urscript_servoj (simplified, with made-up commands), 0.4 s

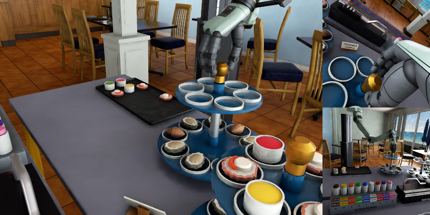R joints 14 39 81 -30 -95 45, 724 -256 300, 0 -1 -100, 37 -93 0, 46, tips 19 23 148, 31 88 150, 8 89 149, -14 50 75. Torso joints 789. Base. Camera 1436 -491 517, -90 9 -43, 10 100 1
servoj([0.2476, 0.6826, 1.4107, -0.5182, -1.6654, 0.7805])
rq_move(154)
set_thumb([0.019, 0.023, 0.148])
set_index([0.031, 0.088, 0.150])
set_middle([0.008, 0.089, 0.149])
set_ring([-0.014, 0.050, 0.075])
set_torso([0.789])
set_base([0.000, 0.000, 0.0000])

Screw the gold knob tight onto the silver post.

servoj([0.3727, 0.6084, 1.5490, -0.1107, -1.5187, 0.1526])
rq_move(157)
set_thumb([0.019, 0.024, 0.148])
set_index([0.031, 0.087, 0.150])
set_middle([0.008, 0.088, 0.150])
set_ring([-0.014, 0.049, 0.080])
set_base([0.000, 0.000, 0.0001])
